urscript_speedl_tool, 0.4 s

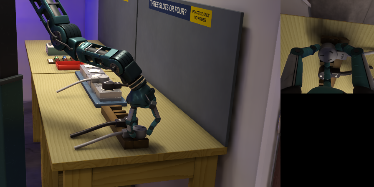R 23 519 1268, 0 100 0, -99 0 11, 52, tips 0 -31 153, 30 17 153, -32 18 153. Base. Camera 568, 1 29 96, 100 -5 0

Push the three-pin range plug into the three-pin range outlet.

speedl(in_tool([0.000, 0.000, 0.000, 0.00, 0.00, 0.00]), a=5)
rq_move(201)
set_thumb([0.000, 0.070, -0.037])
set_index([-0.093, -0.053, -0.056])
set_middle([0.094, -0.056, -0.054])
set_base([0.000, 0.000, 0.000])
